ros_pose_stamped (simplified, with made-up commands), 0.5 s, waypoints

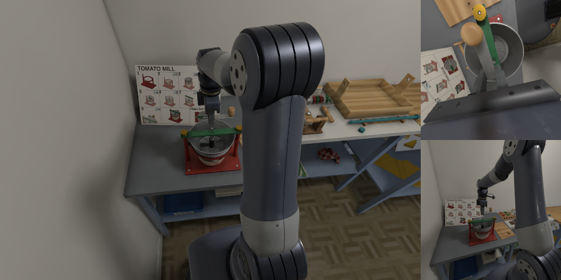R 527 24 261, 0 -1 -100, -99 10 0, 21. Base. Head -12 51. Camera 16 138 777, 62 -13 -78, -21 -98 0
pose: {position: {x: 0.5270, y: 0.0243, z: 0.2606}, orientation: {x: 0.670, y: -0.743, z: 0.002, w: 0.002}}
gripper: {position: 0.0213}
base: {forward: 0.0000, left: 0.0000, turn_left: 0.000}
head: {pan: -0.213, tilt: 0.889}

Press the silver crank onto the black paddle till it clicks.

pose: {position: {x: 0.5174, y: 0.0222, z: 0.2298}, orientation: {x: 0.670, y: -0.743, z: 0.003, w: 0.002}}
gripper: {position: 0.0000}
base: {forward: 0.0001, left: 0.0001, turn_left: 0.000}
head: {pan: -0.211, tilt: 0.889}
